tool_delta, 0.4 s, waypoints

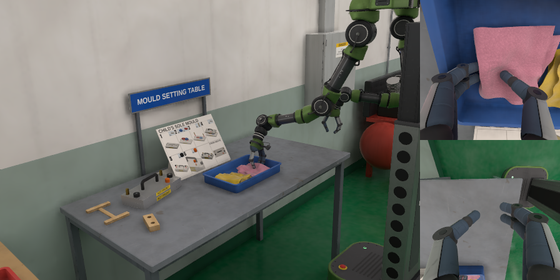R 699 697 2312, 0 100 0, 76 0 -65, 35, tips 0 -26 146, 12 25 146, -12 25 146. L 221 801 2064, 0 100 0, -70 0 -71, 35, tips 0 26 145, 12 -26 147, -12 -25 147. Base. Camera 833, -2 30 95, 100 5 0

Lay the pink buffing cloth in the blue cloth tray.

R500500500501500500501t500499500i500500500m500500500 L500504451500500500499t500500500i500500500m500500500 B500500500
